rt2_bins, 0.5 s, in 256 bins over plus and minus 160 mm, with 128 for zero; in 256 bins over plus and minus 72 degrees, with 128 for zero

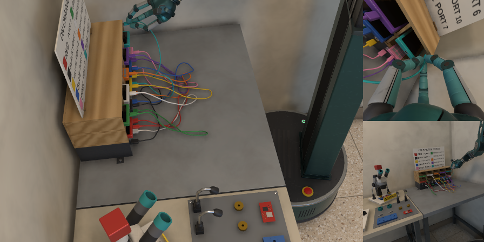R 623 -6 196, 89 21 -41, 39 -80 46, 4, tips 0 -9 152, 11 6 155, -9 5 154. Base. Camera 245 1081 1058, 13 -61 -78, -99 -14 -6

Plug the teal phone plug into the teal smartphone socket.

0 128 126 128 128 128 128 255 128 128 128 128 128 128 128 128 128 128 128 128
